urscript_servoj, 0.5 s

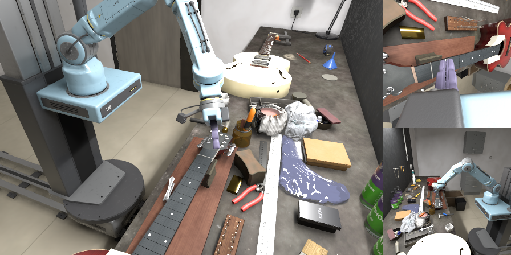R joints -12 51 -35 97 -36 14 7, 664 -212 928, 35 -58 -73, 13 -75 65, 0. Torso joints 534. Base. Camera 781 -721 1358, -28 76 -59, 93 36 2
servoj([-0.2129, 0.8934, -0.6159, 1.6851, -0.6313, 0.2502, 0.1206])
rq_move(255)
set_torso([0.534])
set_base([0.000, 0.000, 0.0000])

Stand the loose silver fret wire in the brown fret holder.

servoj([0.0300, 0.9851, -0.4788, 1.2946, -0.2951, 0.5057, 0.3946])
